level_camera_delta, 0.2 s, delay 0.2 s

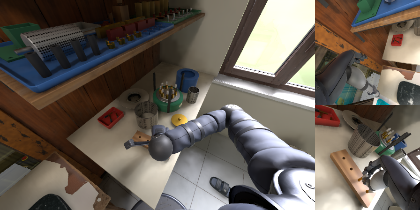R -5 516 264, 0 100 7, 1 -7 100, 3, tips 15 37 124, 24 57 125, 6 53 124, -10 40 62, -21 40 56. L -446 159 69, 0 100 0, 23 0 -97, 96, tips 15 12 123, 21 -106 124, 4 -106 125, -13 -107 122, -28 -104 102. Base. Head -13 46. Camera 591, 0 72 70, 100 0 0

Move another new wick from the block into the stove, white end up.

R501448531492497500498t501512496i498492497m500495498r500500497l500500497 E501500
